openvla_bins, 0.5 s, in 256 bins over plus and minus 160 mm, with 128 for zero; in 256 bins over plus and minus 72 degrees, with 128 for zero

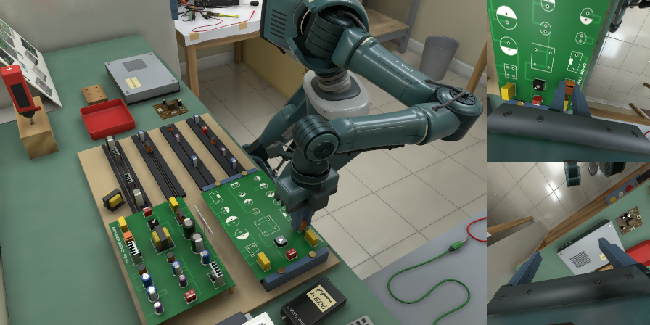R -220 -491 1225, 0 75 66, 15 65 -74, 110. L 115 117 767, -1 76 65, 87 -32 38, 14. Base. Camera 656, 0 -75 -66

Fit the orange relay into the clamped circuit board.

128 128 128 128 128 128 255 128 130 130 128 128 128 59 128 128 128
